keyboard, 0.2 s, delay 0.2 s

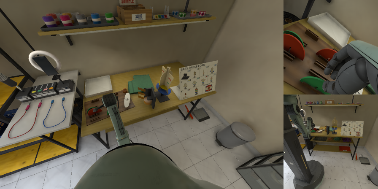R -256 643 446, -2 100 3, -43 -4 90, 14, tips 20 40 148, 31 72 150, 8 73 149, -14 48 80. Base. Head -11 48. Camera 1543, 0 74 67, 100 0 0

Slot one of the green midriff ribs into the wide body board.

> d1 f8
